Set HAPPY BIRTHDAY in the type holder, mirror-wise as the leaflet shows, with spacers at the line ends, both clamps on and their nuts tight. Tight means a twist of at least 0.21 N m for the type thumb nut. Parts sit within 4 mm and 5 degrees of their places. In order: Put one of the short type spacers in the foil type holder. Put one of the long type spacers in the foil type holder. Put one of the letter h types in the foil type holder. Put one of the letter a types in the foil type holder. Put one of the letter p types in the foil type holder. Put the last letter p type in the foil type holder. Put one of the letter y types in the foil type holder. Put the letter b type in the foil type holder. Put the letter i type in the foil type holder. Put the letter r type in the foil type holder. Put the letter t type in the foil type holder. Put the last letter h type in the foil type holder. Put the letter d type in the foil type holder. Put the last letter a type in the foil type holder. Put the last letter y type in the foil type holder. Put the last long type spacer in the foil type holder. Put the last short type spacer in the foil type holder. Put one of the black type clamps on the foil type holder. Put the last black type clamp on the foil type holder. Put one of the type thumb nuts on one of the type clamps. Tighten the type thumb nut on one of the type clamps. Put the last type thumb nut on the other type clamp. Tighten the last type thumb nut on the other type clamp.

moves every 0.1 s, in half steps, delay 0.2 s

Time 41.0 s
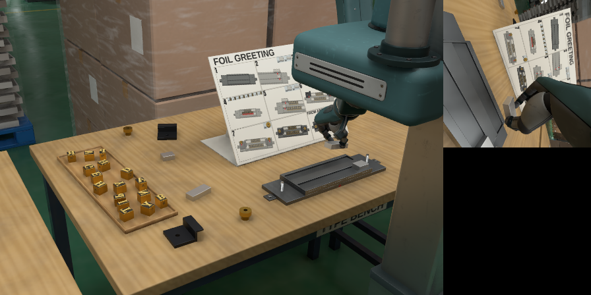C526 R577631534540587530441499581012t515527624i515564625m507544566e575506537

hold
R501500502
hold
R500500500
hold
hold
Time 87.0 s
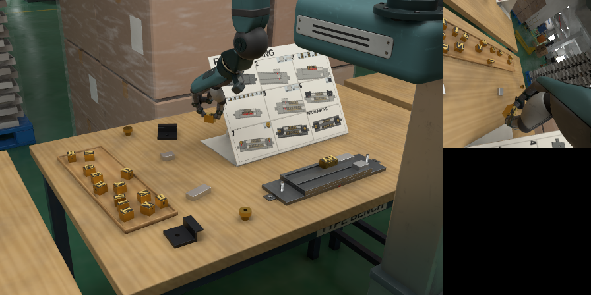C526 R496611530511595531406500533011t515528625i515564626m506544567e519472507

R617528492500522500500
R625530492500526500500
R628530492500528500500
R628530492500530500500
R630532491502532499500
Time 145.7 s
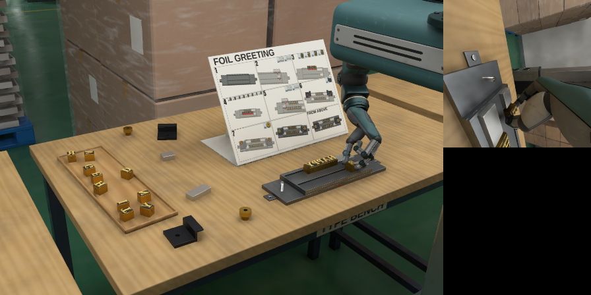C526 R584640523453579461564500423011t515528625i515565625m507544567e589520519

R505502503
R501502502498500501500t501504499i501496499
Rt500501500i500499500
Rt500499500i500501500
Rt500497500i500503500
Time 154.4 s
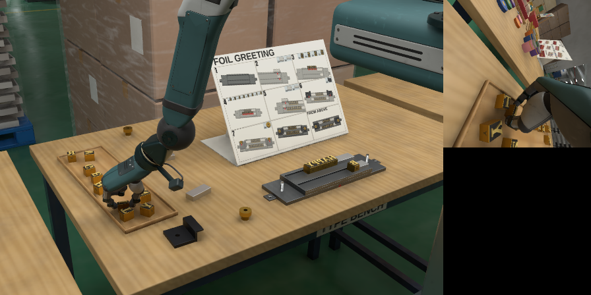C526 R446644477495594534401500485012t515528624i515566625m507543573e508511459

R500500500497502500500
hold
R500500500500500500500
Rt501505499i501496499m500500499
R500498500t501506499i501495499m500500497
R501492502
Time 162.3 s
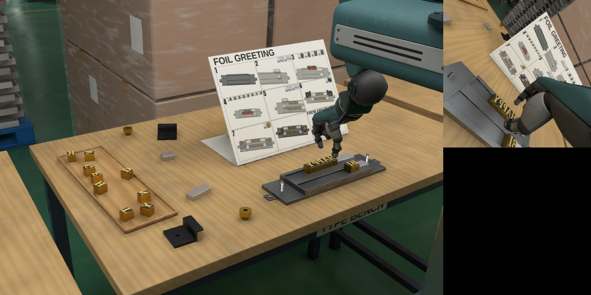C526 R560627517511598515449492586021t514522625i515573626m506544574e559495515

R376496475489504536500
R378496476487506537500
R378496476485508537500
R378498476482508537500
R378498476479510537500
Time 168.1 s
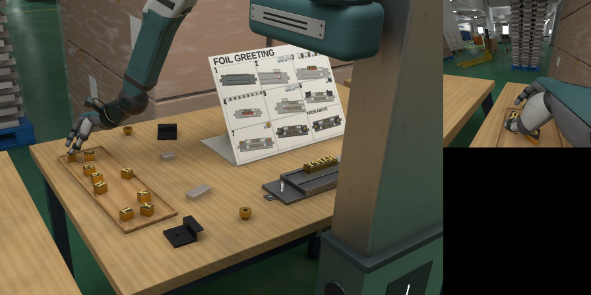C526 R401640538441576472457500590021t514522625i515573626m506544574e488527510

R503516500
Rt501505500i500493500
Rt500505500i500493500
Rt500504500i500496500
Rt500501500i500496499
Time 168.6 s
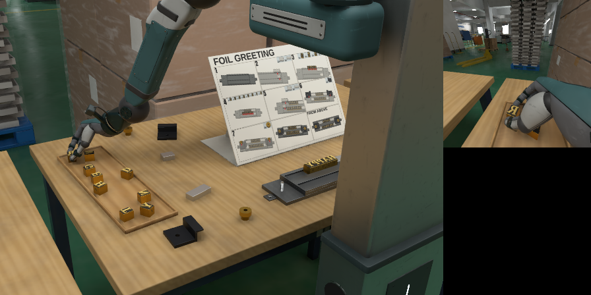C526 R401644538441576472457500590013t515527625i515566626m506544574e489531509

R500500500500498497500
R498500501505492490500m500500499
R497498500511484480500t500501499
R493496498522468465500
R490494498532452454500
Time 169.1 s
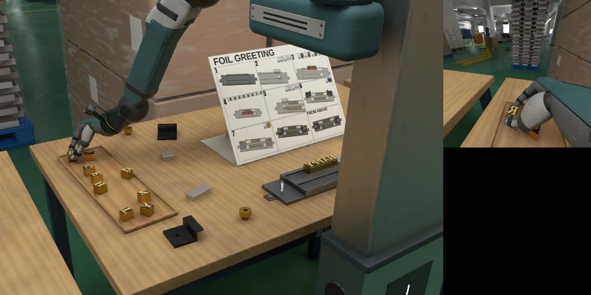C526 R401644538446579472454500589012t516527625i515565626m506544573e489530510

R489494496540440452500
R489494496544432456500
R491496492548426467500
R494498490549424474500
R496500490551426480500
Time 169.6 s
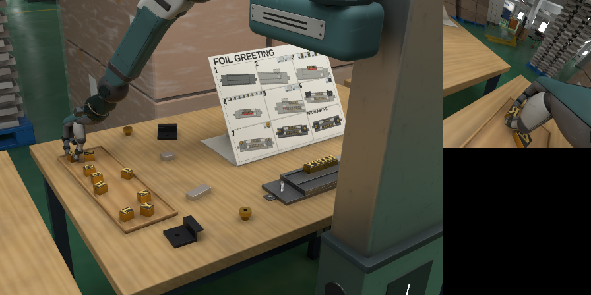C526 R400644538491599487417499556013t515526624i515564626m506544573e488529508

R499500490555426487500
R502500490557430496500
R504502489555436500500
R503502492545452503500
R503502495531470505500
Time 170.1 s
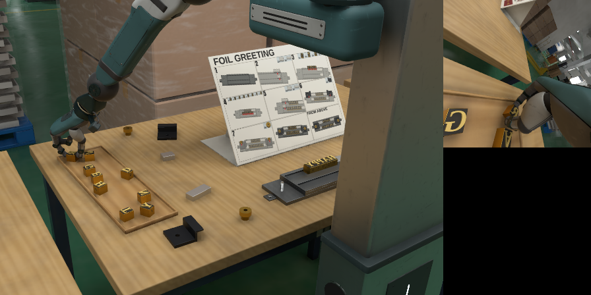C526 R400644537497594533400499493013t515526624i515564626m506544573e486527505

R503500497515486503500
R502500499
R500500500500500500500
hold
Rt500505499m500500499
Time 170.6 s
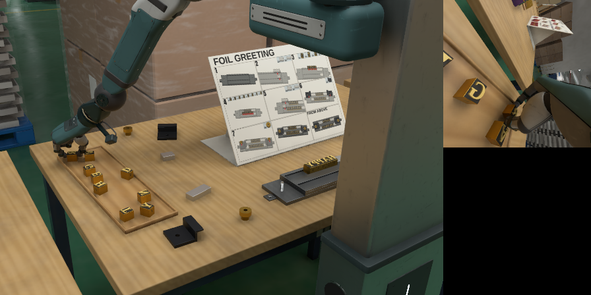C526 R400644537487586549403500474013t515526624i515564626m506544573e485527504

R500498500t500507499i501495499m500500497
R500496500m500500497
R500486500m500500497
R503474500m500500497
R510452502m500500497
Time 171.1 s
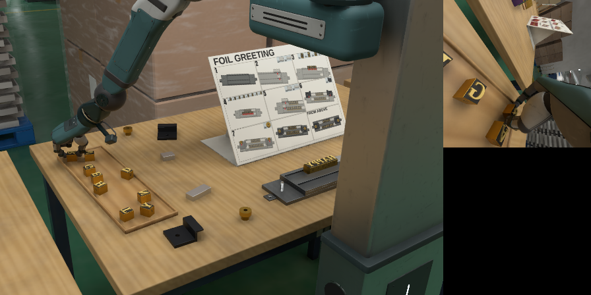C526 R400643537487586549403500474011t515528624i516564626m506544570e485526504

R522436507500502500500
R554434517499506498500
R588446525497512500500
R610464529497514500500
R621482533496516498500
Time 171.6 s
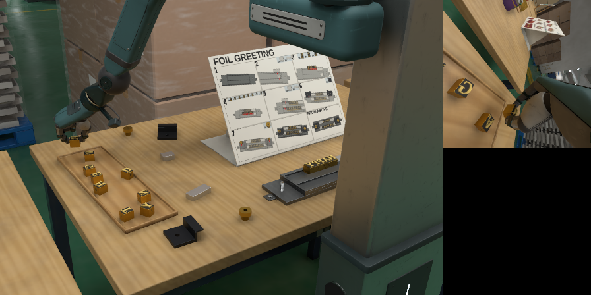C526 R408630539488586549403500477011t515528624i516564626m506544567e482504508

R624492536496518498500
R624494536496520498500
R624494536496520498500
R624494536496522498500
R622494537496522498500
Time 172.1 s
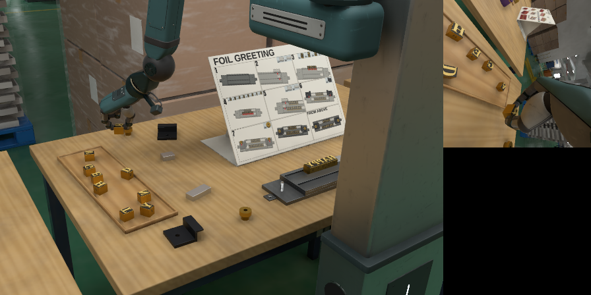C526 R438626546496588548400499492011t515528624i516564626m506544567e487491518

R618494536497522500500
R604496532499520498500
R586496526499518498500
R561496521500512500500
R539498514500508500500
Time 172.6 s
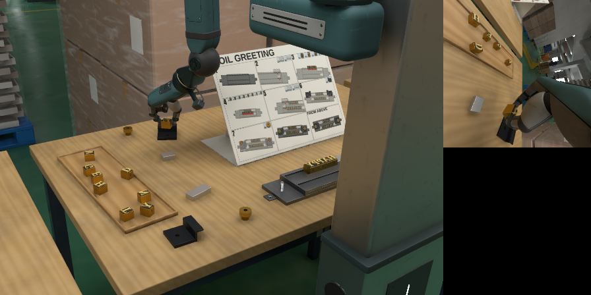C526 R467624553505589545401500511011t515528624i516564626m506544567e495487529

R519500507
hold
hold
hold
R501500502500500500500
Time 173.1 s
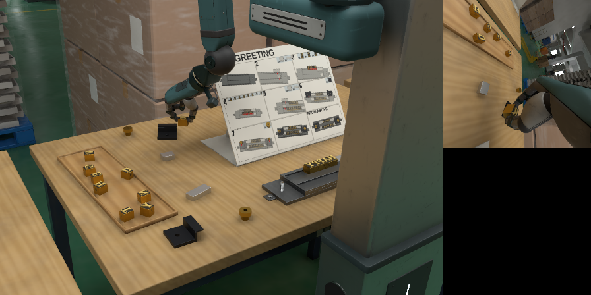C526 R474624555507589545401500516011t515528624i516564626m506544567e497487532

hold
hold
R501498502
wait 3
B496500500
B485500500
B470500500
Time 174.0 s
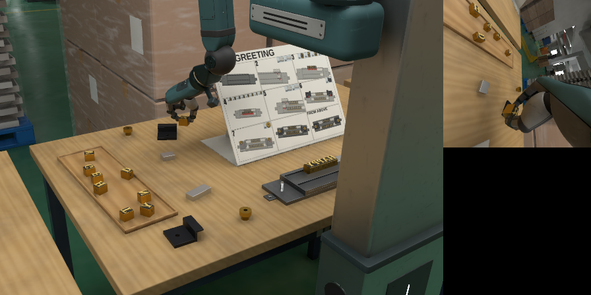C526 R474624555507589545401500516011t515528624i516564626m506544567e498487532

B456500500
B446500499
B441500499
B442500499
B449500499
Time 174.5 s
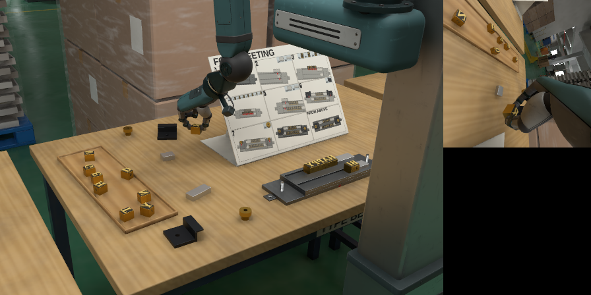C526 R487624536507589545401500516011t515528624i516564626m506544567e510487513

B461500500
B476500500
hold
hold
hold
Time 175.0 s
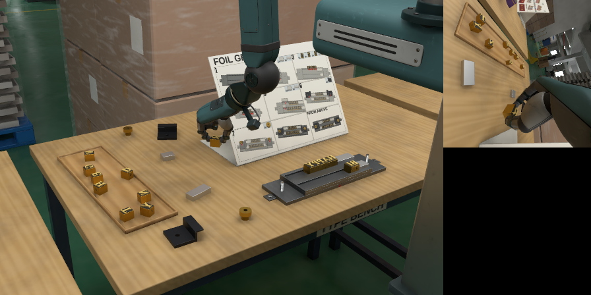C526 R497624522507589545401500516011t515528624i516564626m506544567e520487499

hold
hold
R514500498500502500500
R528502499500504500500
R557502498500510500500t501506499m500500499
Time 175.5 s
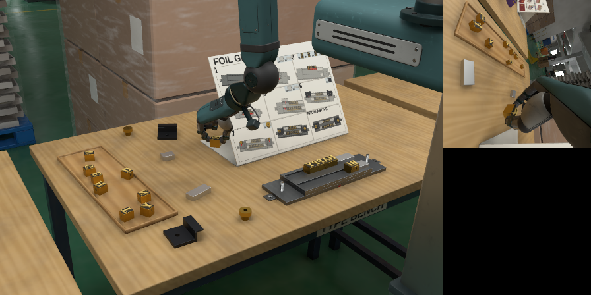C526 R497624522508589545401500517011t515528624i516564626m506544567e520487499

R584502496500514500500
R611504494500520500500
R628506495500524500500
R634508496500528500500
R636506496500532500500
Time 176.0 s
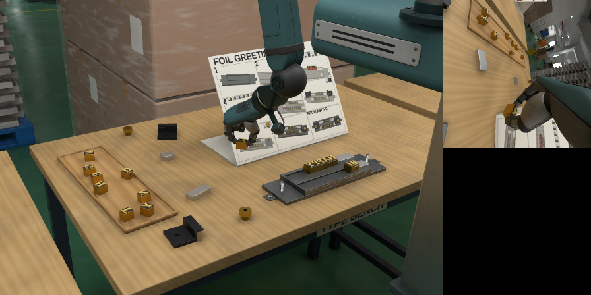C526 R520625521514589543405500531011t516528625i516564626m506544566e528490508

R639506496502534499500
R639506496502538499500
R639508496502542499500
R635510497500544500500
R621516499500540497500
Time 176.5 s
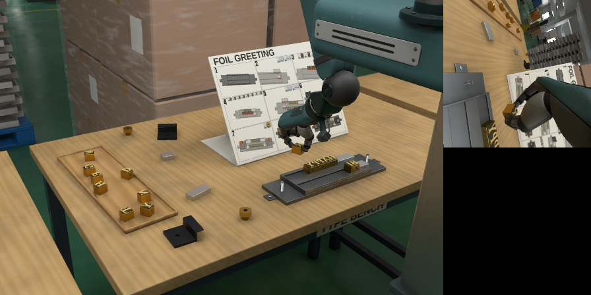C526 R555627519526589537419499559011t516528625i516564626m506544566e550500522

R601522497500534497500
R565526499502524499500
R533526501
R511516501
hold
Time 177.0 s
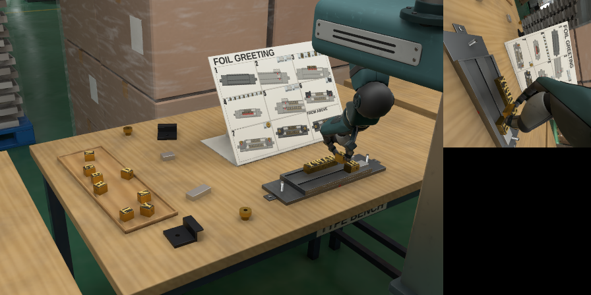C526 R575632518535589529436499577011t516528625i516564626m506544566e571508528

hold
hold
hold
hold
hold
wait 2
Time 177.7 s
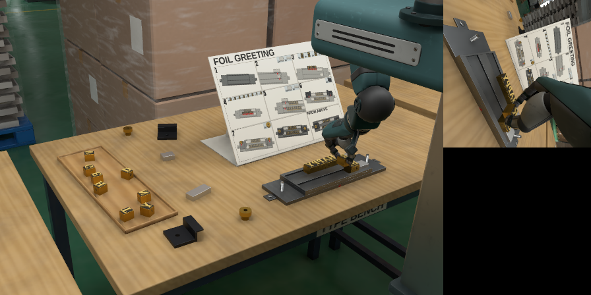C526 R576633518535589529437500577011t516528625i516564626m506544566e572509528

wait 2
R500508500
R502518499
R503524500
R503522500499500498500
R501516502
R500512497500500500500
R499510498
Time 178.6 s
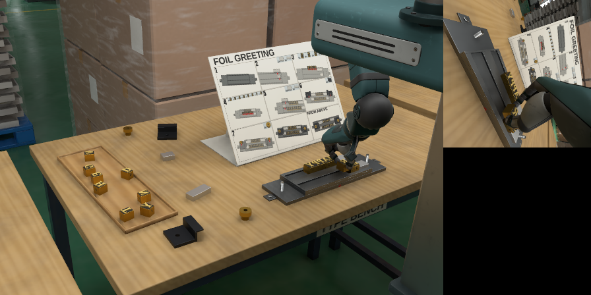C526 R576638518536589529437500577011t516528625i516564626m506544566e572514528

R500508500
R501504502
R504502502502500499500
R505500503
R505500503502500499500
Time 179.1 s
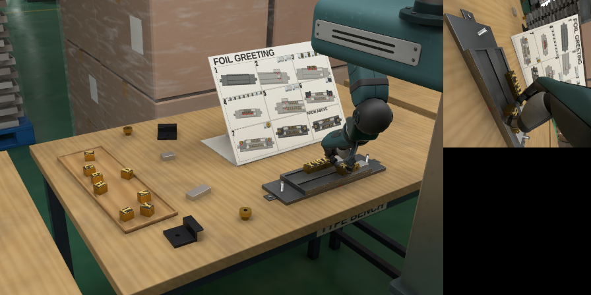C526 R576640518536589529437500577011t516528625i516564626m506544566e573516527

hold
R503502500t500504499i500496499
Rt500501500i500499500
Rt500499500i500501500
R500500500t500497500i500503500
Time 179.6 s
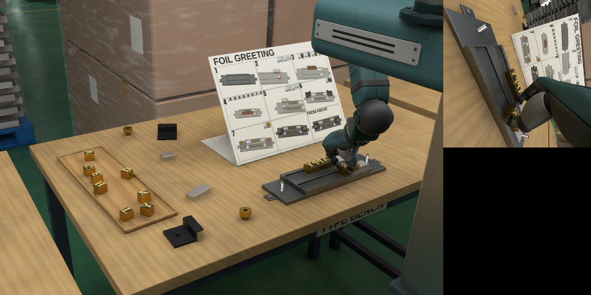C526 R577640518537588530437500577011t516528625i515564626m506544566e574516527

Rt500495500i500505500
Rt500495500i500506500m500499503
Rt500498500i500503500m500500505
Rm500500506
Rm500500502
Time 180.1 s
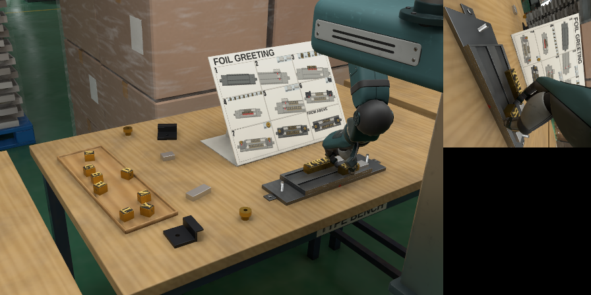C526 R577640518537588530437500577019t516522625i515571626m506543568e574516527

Rm500500502
Rm500500502
hold
Rm500500502
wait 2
R500486500t500499500i500500499
R496472498500498500500
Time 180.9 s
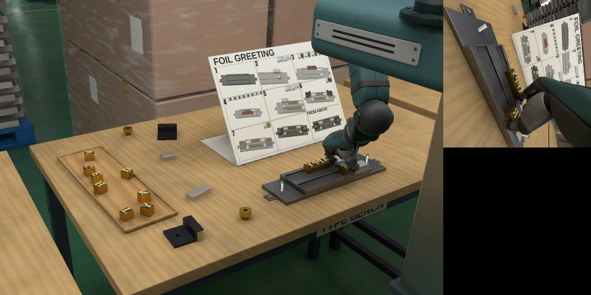C526 R577640518537588530437500577019t516523625i515571626m506543574e574516527

R479454491500490500500
R455446481502480499500
R422456467502464499500
R395474456503452497500
R380488447504444499500
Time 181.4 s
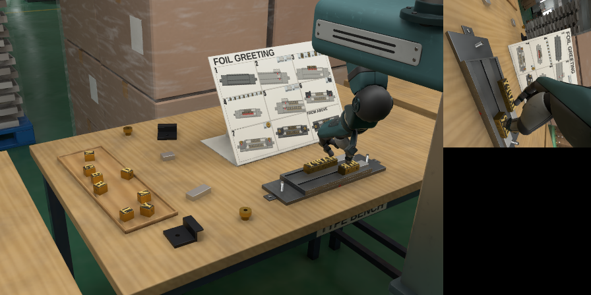C526 R568630515533588535427500568020t515522625i516571625m506543574e562508526

R378498444504442499500
R378502444504444499500
R376502446504444499500
R374500445506446500500
R374500445506448500500
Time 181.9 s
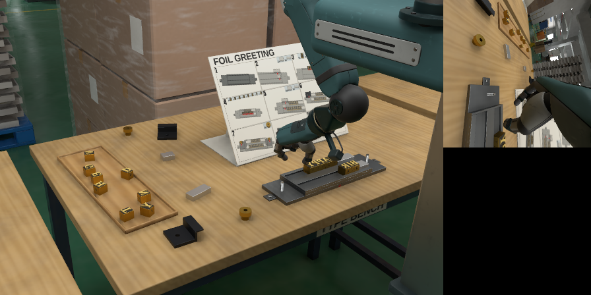C526 R538628503513585551403500525020t515522625i516571625m506543574e528507508

R375500444506452500500
R376500446506456500500
R374500445505460503500
R374502445505464503500
R376500446504466502500
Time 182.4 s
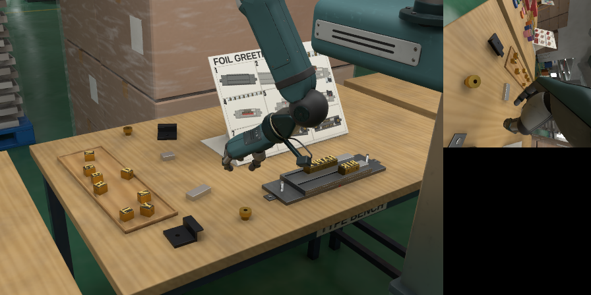C526 R505628490490582556401500484020t515522625i516571625m506543574e508501484

R376500446504470502500
R376498446504472502500
R376500446504474502500
R379502446504476502500
R380508447503480503500
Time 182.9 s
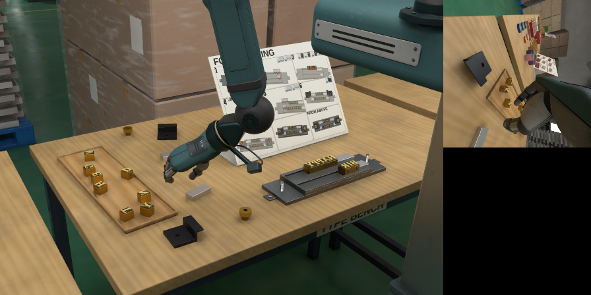C526 R473628477475579556409500458020t515522625i516571625m506543574e501496465

R401524456503484503500
R427540465501488502500
R460544479
R485534489
R499518496
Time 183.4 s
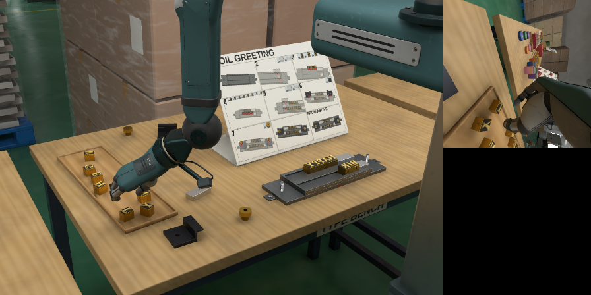C526 R450635468467577554415500447020t515522625i516571625m506543574e500504456

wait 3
R500500500
hold
hold
R503504503505496503500
R502510506508494506500
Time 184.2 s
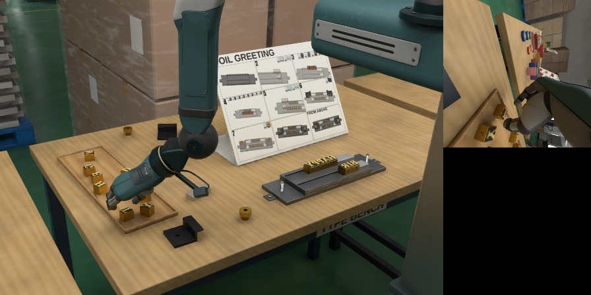C526 R450638467467578553415500447020t515522625i516571625m506543574e500507456

R504516505507496505500
R503520503
R501522502
R500522500t500506500i500496501
R502516499
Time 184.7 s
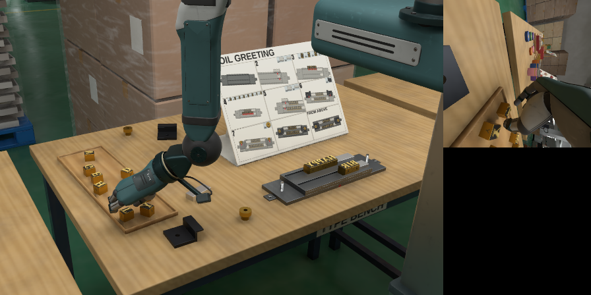C526 R450641468463574556417500445020t515522625i516571625m506543574e500512456

Rt500505500i499495500
Rt500499500i500493500
Ri500493500
Rt500502499i500498499
R501500502499502498500m500500499
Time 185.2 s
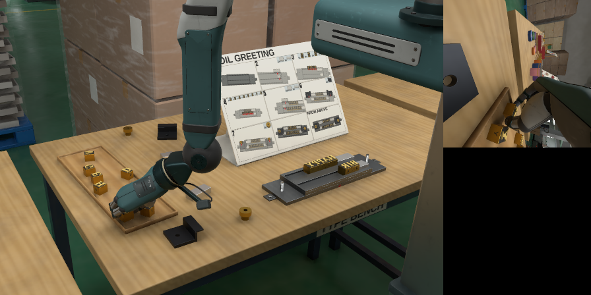C526 R450644468463574556417500445013t515526625i515565626m506543574e501514456

R500498503493506495500m500500498
R498496504484514490500
R494496505468526485500t500502500
R490496506456540480500
R491494508449550481500
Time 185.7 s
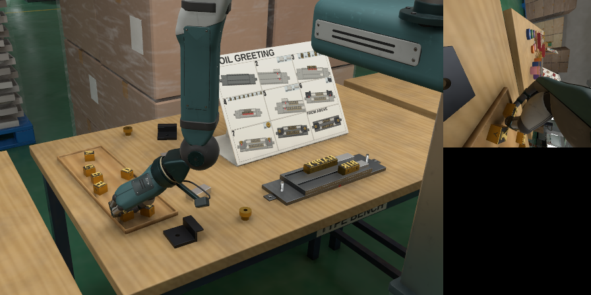C526 R450644469470580552413500451012t515527624i515565625m507543573e500511457

R494494508452552484500
R497498505465542490500
R497498503478528496500
R498498501489514499500
hold
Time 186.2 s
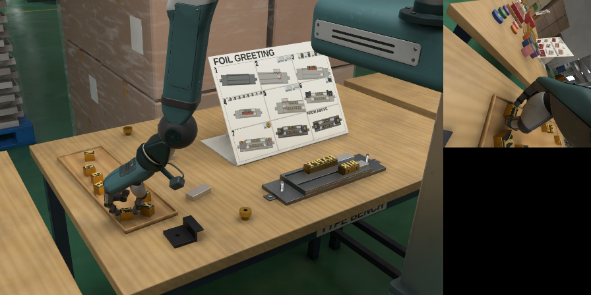C526 R449644469497597524401500488012t515527624i515565625m507543573e500506460

hold
R501498502t501504499i501497499
R501494502t501506499i501495499m500500498
R500486500t501506499m500500497
R501474502m500500497
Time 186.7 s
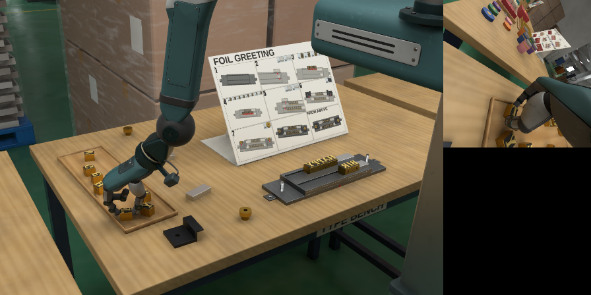C526 R449643469498598521400500492012t515527624i515565625m507543573e500506460

R511452504500502500500i500495499m500500497
R528434511500504500500t500505499m500500497
R562436523500508500500
R594454535499512498500m500501498
R613476545499516498500
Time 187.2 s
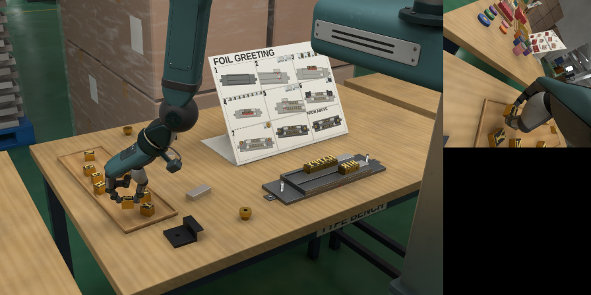C526 R453632471498598521400499494011t516528624i515565625m507543568e501492462

R620492550500518500500
R623500550500520500500
R623500547499522498500
R624500549499526498500
R623500550500528500500
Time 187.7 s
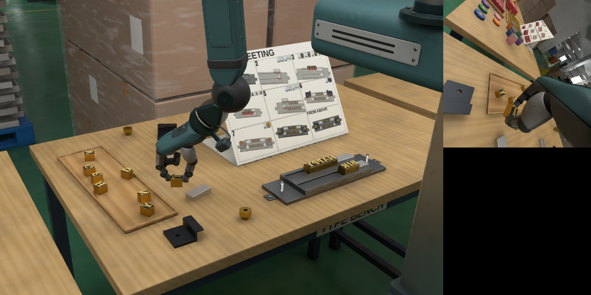C526 R482628481501598520400499510012t516528624i515565625m507544566e505488475

R624502552500530500500
R623502550500532500500
R623500550499536498500
R624500552499540498500
R624500552502542499500
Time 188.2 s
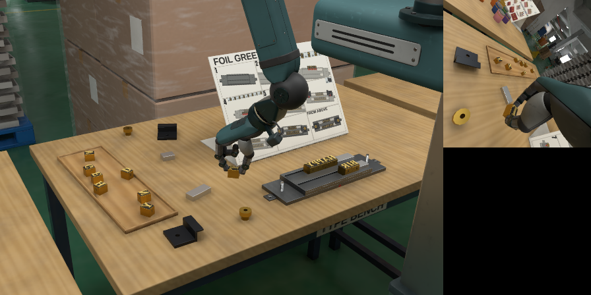C526 R514628493506598519407499536012t516528624i515565625m507544566e516493496

R624500552502544499500
R625500550502548499500
R625502550502550499500
R625502550502552499500
R623504550500552500500
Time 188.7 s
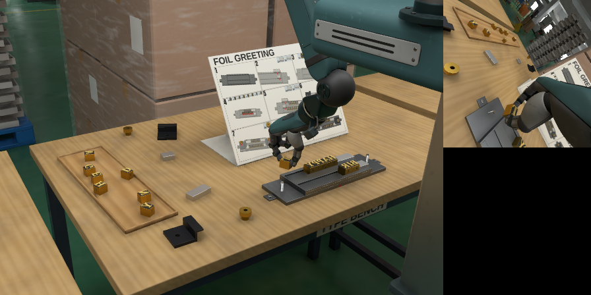C526 R545628505513598514428499569012t516528624i515565625m507544566e542498518

R609510543499546498500
R588518535500536497500
R556524523502522499500
R528524511502510499500
R510516505
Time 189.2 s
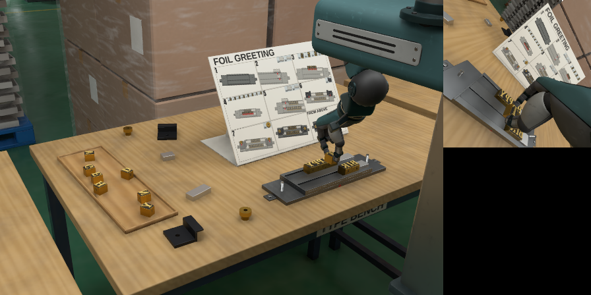C526 R571630515517598508460500591012t516528624i515565625m507544566e570502528

R504506502t499505499
hold
hold
hold
hold
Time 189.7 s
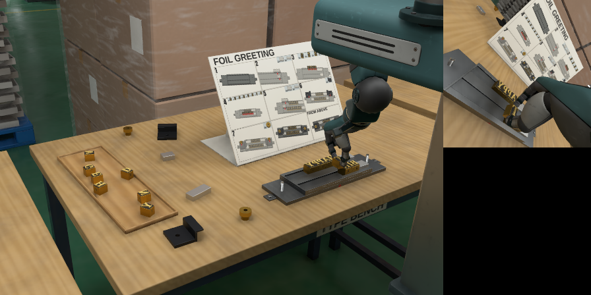C526 R573633515518598508462499592012t515528624i515565625m507544566e572504529

hold
R500508500500498497500
R500516500502494496500
R500522500502494496500
R498520501502494496500
R500516500
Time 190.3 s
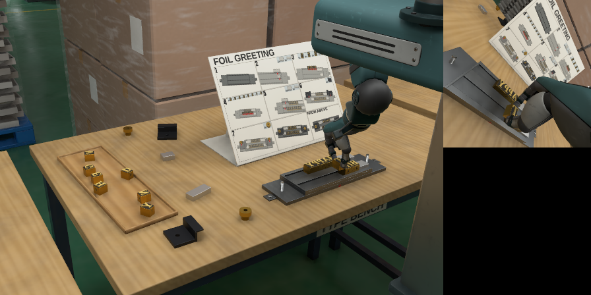C526 R573635515519598509459500591012t515528624i515565625m507544566e572506528

R500512500
R500510500
R500508500
R501504502
R504500502502500499500
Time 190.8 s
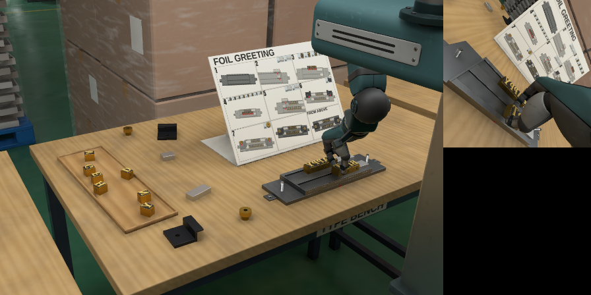C526 R573639516521597510457500591012t515528624i515565625m507544566e572510528

R505500503
R505500503
hold
R501502502t500504499i501496499
Rt500501500i500499500
